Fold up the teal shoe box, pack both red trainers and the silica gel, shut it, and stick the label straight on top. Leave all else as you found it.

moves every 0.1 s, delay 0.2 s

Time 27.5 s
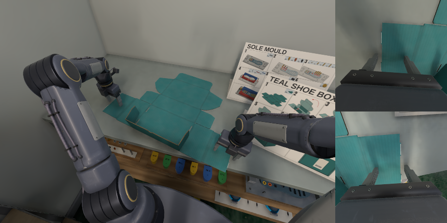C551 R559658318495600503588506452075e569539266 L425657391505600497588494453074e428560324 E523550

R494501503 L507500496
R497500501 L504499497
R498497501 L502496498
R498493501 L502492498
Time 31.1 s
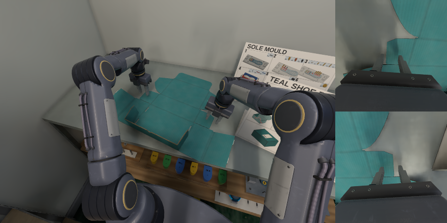C551 R553654360491600504587510453041e563555289 L464654408508600496588491453040e446568337 E523550

hold
hold
R500499499
L500498499
hold
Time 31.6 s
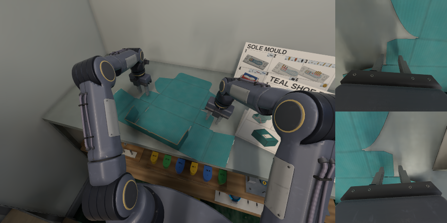C551 R553654360491600505587510453041e563555289 L464654408508600496588491453040e446568337 E523550

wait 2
R498504500 L500503499
R495509501 L500507499
R494510502 L502510498
R494508502 L504509497
R494504503 L507505495500501500500
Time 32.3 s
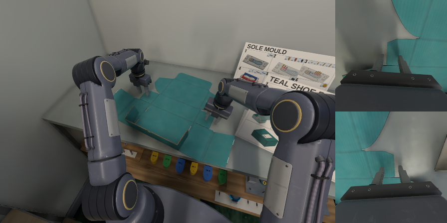C551 R551656360491600505587510452041e562557291 L464656408508600496588491453040e446569338 E523550

R493501503 L508501494e499501500
R495501502
R496500501 L505499497
R496498501501500501500 L505497498
